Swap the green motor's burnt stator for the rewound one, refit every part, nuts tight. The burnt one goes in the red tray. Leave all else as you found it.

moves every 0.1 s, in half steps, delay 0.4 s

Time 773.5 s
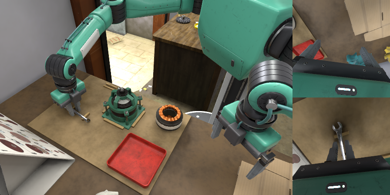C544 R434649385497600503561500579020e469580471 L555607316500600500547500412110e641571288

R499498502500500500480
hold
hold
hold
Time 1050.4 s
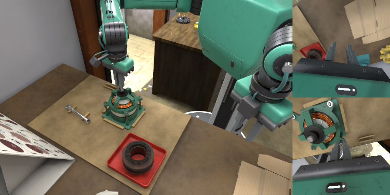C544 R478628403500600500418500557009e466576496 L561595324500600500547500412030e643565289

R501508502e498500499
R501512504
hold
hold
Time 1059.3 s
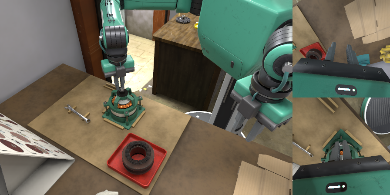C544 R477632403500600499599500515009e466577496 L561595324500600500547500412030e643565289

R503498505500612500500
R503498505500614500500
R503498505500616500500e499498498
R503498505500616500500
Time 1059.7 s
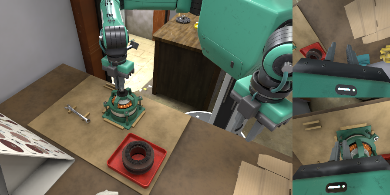C544 R477632403500600500575500434009e466577496 L561595324500600500547500412030e643565289

R503498505500614500500
R503498503500614500500e499500498
R503498503500614500500
R503498503500614500500
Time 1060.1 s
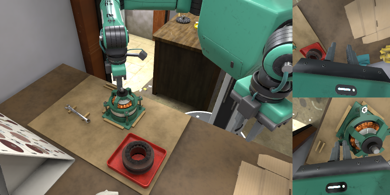C544 R477632403499600500508500400009e466577496 L561595324500600500547500412030e643565289

R503498503500602500500
R503498503500560500500e499498502
R503498503500520500500
hold
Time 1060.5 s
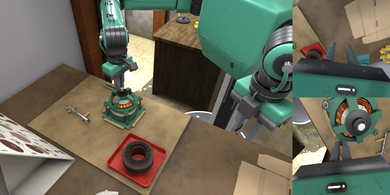C544 R477632403500600500421500438009e466578496 L561595324500600500547500412030e643566289

hold
R503498503500492500508
R501498502500480500500
R501498502500444500500
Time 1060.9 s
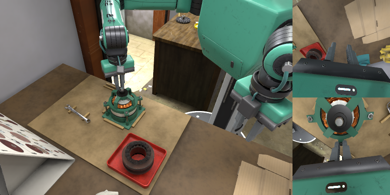C544 R477632403500600500408500462009e466577496 L561595324500600500547500412030e643565289

R501498502501406498500
R501500502501390498500e499498498
R499500502498388499500
R501498502498388499500
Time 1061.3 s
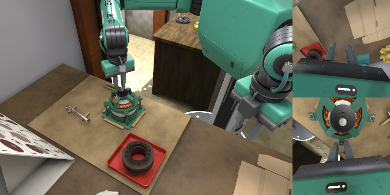C544 R478632403500600500418500443017e466577496 L561595324500600500547500412030e643565289

R501498502500388500500e499498498
R501498502500388500500
R501498502500388500500
R501500502500386500500e499498498
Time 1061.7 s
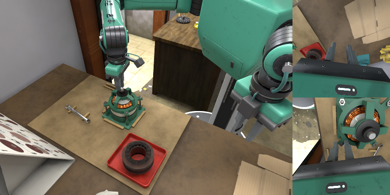C544 R477632403500600500478500403017e466577496 L561595324500600500547500412030e642566289

R499498502500386500500
R499496502500386500500
R501498502500388500500
R501498502500388500500e499498498
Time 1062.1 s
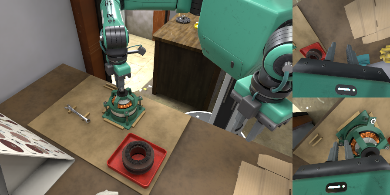C544 R478632403500600500567500426017e466577496 L561595324500600500547500412030e643565289

R501500502500388500500
R501498502500386500500
R501498502500386500500e499498498
R501498502500388500500
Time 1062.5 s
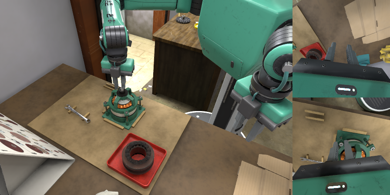C544 R477632403500600500600500503017e466577496 L561595324500600500547500412030e643565289

R501498502500388500500
R501500502500388500500
R499498502500386500500e499496498
R499498504500388500500
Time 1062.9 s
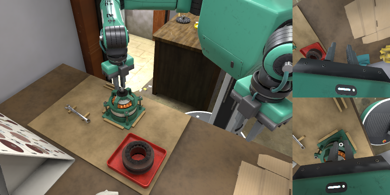C544 R478632403500600500562500578017e466577496 L561595324500600500547500412030e643565289

R501498502500388500500
R501500502501388498500
R501498502501394498491e498498499
R501498502498434499500
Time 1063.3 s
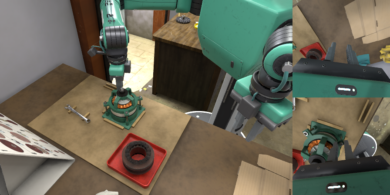C544 R477632403500600500481500598017e466577496 L561595324500600500547500412030e643565289

R501498502498482499500
R501498502500542500500
R501498502499592502500
R501498502499612502500e499500502
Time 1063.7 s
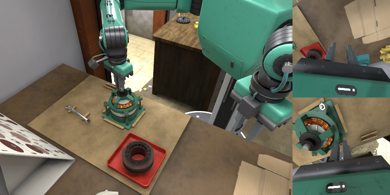C544 R478632403500600500422500563009e466577496 L561595324500600500547500412030e643566289

R501498502500614500500
R501498502500614500500
R501498504500614500500e499496498
R501498504500612500500
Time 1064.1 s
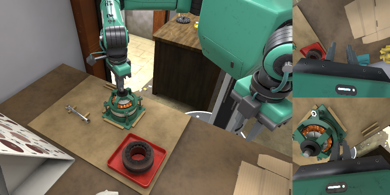C544 R478632403500600500466500594009e466577496 L561595324500600500547500412030e643565289

R501498504500612500500
R501498504500614500500
R501498504502614501500e500498494
R501498504502614501500
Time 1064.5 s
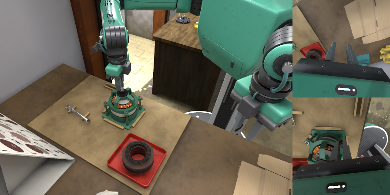C544 R478632403500600500541500591009e466577496 L561595324500600500547500412030e643565289

R501498504500614500500
R501498504500612500500e499496498
R501498504500614500500
R503498505500616500500
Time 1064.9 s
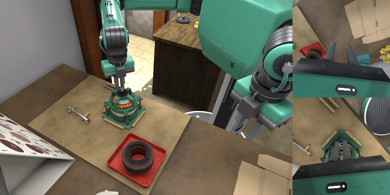C544 R477632403500600500599500517009e466577496 L561595324500600500547500412030e643565289

R503498505500614500500
R503498505500614500500e499496496
R503498505500612500500
R503498505500614500500
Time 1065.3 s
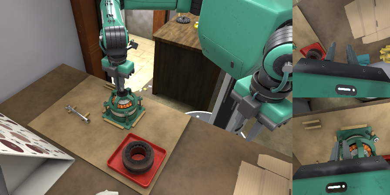C544 R477632403500600499576500436009e466577496 L561595324500600500547500412030e643565289

R503498505501614498500
R503498503501614498500e500498494
R503498503500612500500
R503498503500614500500
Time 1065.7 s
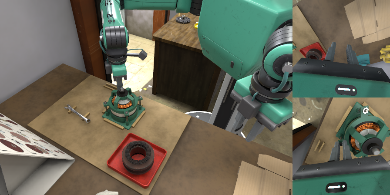C544 R477632403499600499500499400009e466577496 L561595324500600500547500412030e643565289

R503498503500606500500
R503498503500564500500
R501498502500522500500
hold
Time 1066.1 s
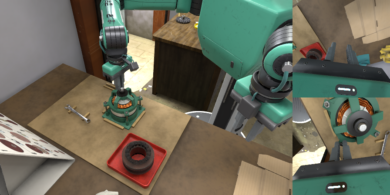C544 R477632403500600500423500436009e466578496 L561595324500600500547500412030e643565289

hold
R501498502500492500508
R501498502500480500500
R501498502500444500500e499492498
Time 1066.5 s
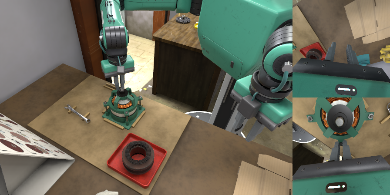C544 R477632403500600500408500461009e466578496 L561595324500600500547500412030e643565289

R501498502500408500500
R501496502500392500500
R501498502501388498500
R501500502501386498500e499496498
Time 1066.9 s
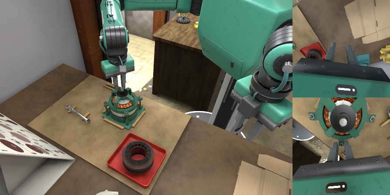C544 R477632403500600500419500442017e466577496 L561595324500600500547500412030e643566289

R501500502500388500500
R501496502500388500500
R501498502500388500500
R499498502498388499500e500500500
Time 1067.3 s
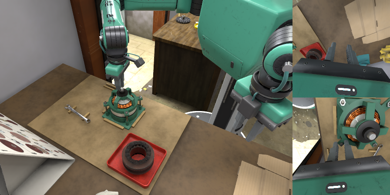C544 R478632403500600500490500401017e466577496 L561595324500600500547500412030e642566289

R499498504500388500500
R501498504500388500500
R501500502500388500500e499498498
R501498502500386500500
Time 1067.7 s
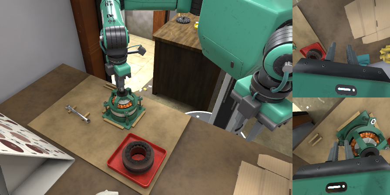C544 R478632403500600500568500427017e466577496 L561595324500600500547500412030e643565289

R502498501500388500500
R501500502500388500500
R499498502500388500500e499496498
R499498502500388500500
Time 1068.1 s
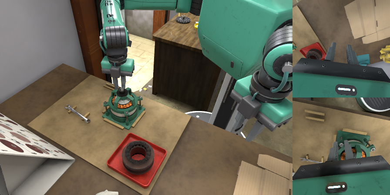C544 R477632404500600500600500505017e466577496 L561595324500600500547500412030e643566289

R501498502500388500500
R501498502500388500500
R501498502500388500500e499496498
R501498502500388500500
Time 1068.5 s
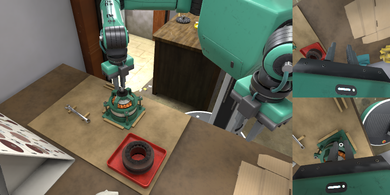C544 R477632403500600500562500578017e466577496 L561595324500600500547500412030e643565289

R501498502500388500500
R501500504501388498500e499502502
R501498502501394498491
R499498502498432499500
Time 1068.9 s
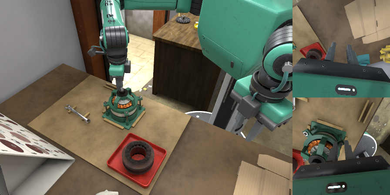C544 R477632403500600500481500598017e466577496 L561595324500600500547500412030e643565289

R499498502498482499500
R501498502500544500500
R501498502499592502497e499496498
R501498502499610502500
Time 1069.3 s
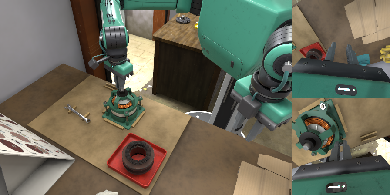C544 R478632403500600500423500564010e466577496 L561595324500600500547500412030e643565289

R501498502500614500500
R501498502500614500500e499498498
R501498504500614500500
R501498504500614500500
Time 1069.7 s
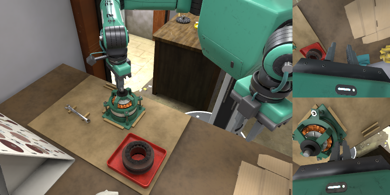C544 R478632403500600500465500594009e466577496 L561595324500600500547500412030e643566289

R501498504500614500500
R501498504502614501500e499496496
R501498504502614501500
R501498504500614500500
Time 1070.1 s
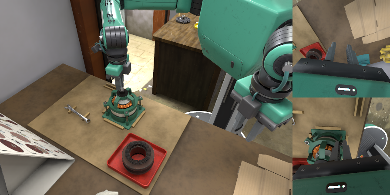C544 R478632403500600499550500587009e466577496 L561595324500600500547500412030e643565289

R501498504500614500500e499500498
R501498504502614501500
R501498504502614501500
R503498505500614500500e499498498
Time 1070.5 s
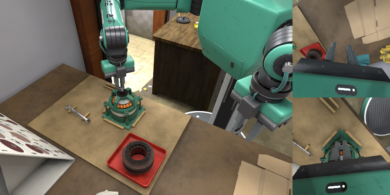C544 R477632403500600499598500518009e466578496 L561595324500600500547500412030e643565289

R503498505500614500500
R503498505500614500500
R503498505500616500500
R503498505500614500500e499498498
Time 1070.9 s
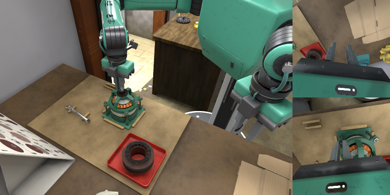C544 R477632403500600500577500436009e466577496 L561595324500600500547500412030e642565289

R503498503500614500500
R503498503500614500500
R503498503500614500500
R503498503500614500500e499498498
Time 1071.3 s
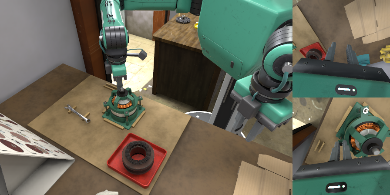C544 R477632403500600500500500400009e466577496 L561595324500600500547500412030e643566289

R503498503500606500500
R503498503500566500500
hold
hold
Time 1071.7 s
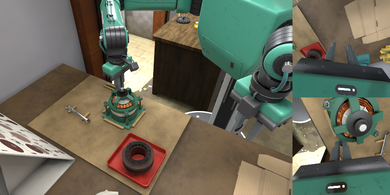C544 R477632403500600500423500436009e466578496 L561595324500600500547500412030e642566289

hold
R501498502500494500508
R501498502500480500500
R501498502500444500500
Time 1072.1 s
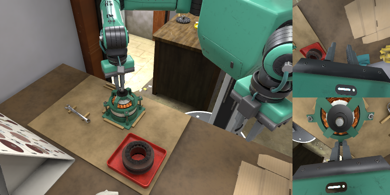C544 R477632403500600500408500461009e466578496 L561595324500600500547500412030e642566289

R501500502500406500500e500500500
R501500502501390498500
R501498502501388498500
R501498502498388499500e500498500
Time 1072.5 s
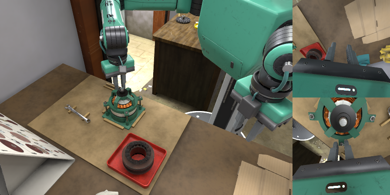C544 R478632403500600500418500443017e466578496 L561595324500600500547500412030e642566289

R499498502498388499500
R499498502500388500500
R501498502500388500500e499498496
R501498502500388500500
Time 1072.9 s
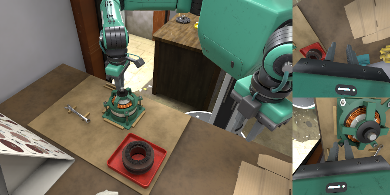C544 R478632403500600500489500401017e466578496 L561595324500600500547500412030e643565289

R501498502500386500500
R501498502500388500500e499498498
R501498502500388500500
R501498502500388500500
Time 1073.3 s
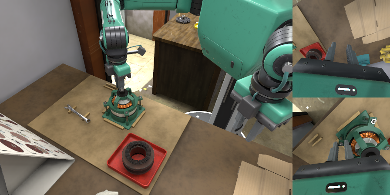C544 R477632403500600500568500427017e466577496 L561595324500600500547500412030e643566289

R501500502500386500500e500504500
R499498502500386500500
R499498502500388500500e499496498
R501498502500388500500
